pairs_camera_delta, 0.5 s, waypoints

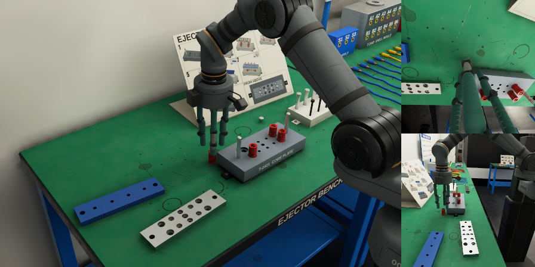R 33 29 1132, 0 83 56, -2 -56 83, 44. Base. Camera 722, 0 -83 -56

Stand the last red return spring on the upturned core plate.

position x=+0 y=+22 z=+17 rotation rx=+0.2 ry=-0.3 rz=-0.3 grip=-32
